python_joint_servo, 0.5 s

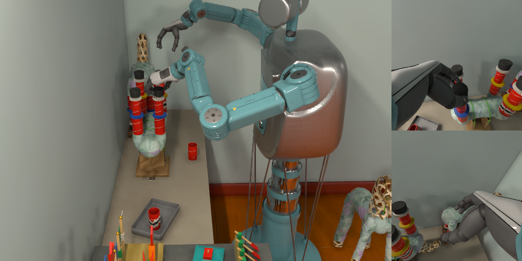R joints 94 80 -72 111 71 -68 77, 518 -388 491, 27 40 -88, 82 -57 -1, 67, tips 15 6 124, 21 88 126, 4 87 125. L joints 74 16 -61 105 35 -86 99, 536 -35 442, 15 -55 -82, -96 -26 0, 35, tips 16 -20 124, 21 -70 126, 3 -70 125. Torso joints 369. Base. Camera 411 1487 1133, -1 -87 -50, -100 1 0
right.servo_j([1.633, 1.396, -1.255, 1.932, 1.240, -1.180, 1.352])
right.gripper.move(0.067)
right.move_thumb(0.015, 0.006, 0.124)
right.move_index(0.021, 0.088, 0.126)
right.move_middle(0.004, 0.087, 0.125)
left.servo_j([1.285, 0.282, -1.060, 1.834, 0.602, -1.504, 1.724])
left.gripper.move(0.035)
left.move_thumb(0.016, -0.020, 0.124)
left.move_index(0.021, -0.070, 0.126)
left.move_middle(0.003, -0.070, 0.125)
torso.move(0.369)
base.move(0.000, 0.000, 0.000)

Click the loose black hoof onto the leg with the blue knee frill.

right.servo_j([1.633, 1.395, -1.255, 1.932, 1.239, -1.181, 1.352])
right.move_thumb(0.015, 0.005, 0.124)
left.servo_j([1.267, 0.286, -1.069, 1.837, 0.586, -1.491, 1.728])
left.gripper.move(0.018)
left.move_thumb(0.020, -0.061, 0.109)
left.move_index(0.020, -0.042, 0.115)
left.move_middle(0.004, -0.056, 0.121)
